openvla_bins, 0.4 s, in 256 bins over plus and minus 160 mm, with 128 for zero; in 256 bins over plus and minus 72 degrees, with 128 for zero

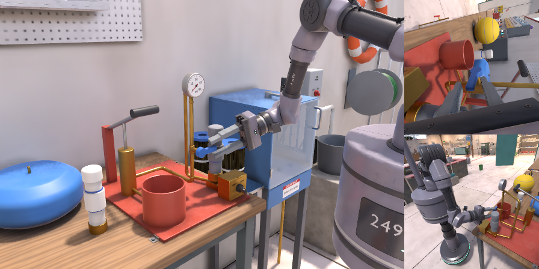R 39 38 986, -88 42 -24, -25 -82 -51, 40. Camera 499, 0 -95 -30

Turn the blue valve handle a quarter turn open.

123 130 127 128 128 128 94
